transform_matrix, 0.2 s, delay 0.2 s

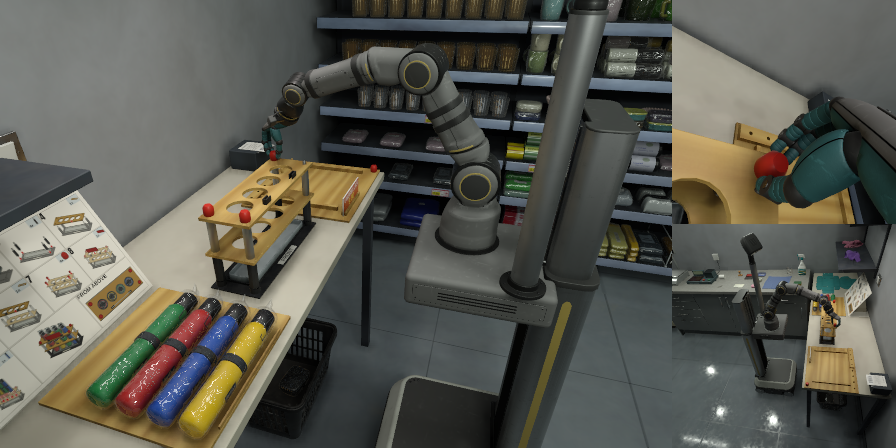R 594 -91 1068, 1 2 -100, 86 -51 -1, 23, tips 13 21 105, 18 57 106, 3 56 105. Base. Camera 75 965 1524, 27 -82 -51, -95 -30 -2
matrix: 0.509 0.861 0.007 0.594 0.860 -0.509 0.024 -0.091 0.024 -0.007 -1.000 1.068; gripper: 0.023; thumb: 0.013 0.021 0.105; index: 0.018 0.057 0.106; middle: 0.003 0.056 0.105
base: 0.000 0.000 0.000

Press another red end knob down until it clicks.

matrix: 0.509 0.861 0.007 0.594 0.860 -0.509 0.024 -0.090 0.024 -0.006 -1.000 1.078; gripper: 0.027; thumb: 0.013 0.020 0.105; index: 0.018 0.060 0.106; middle: 0.003 0.059 0.105
